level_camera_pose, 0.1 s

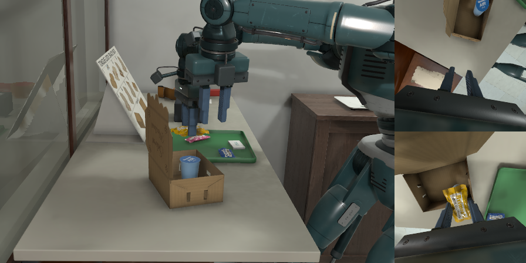R -8 328 1084, 1 100 0, -35 1 94, 36. L 40 224 834, -2 99 14, 93 -4 36, 27. Base. Camera 471, 1 29 96, 100 -4 0
R498582521501600500465501594036 L510556458498599514593496536027 B500500500

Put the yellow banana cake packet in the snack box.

R499582514501600499465501594036
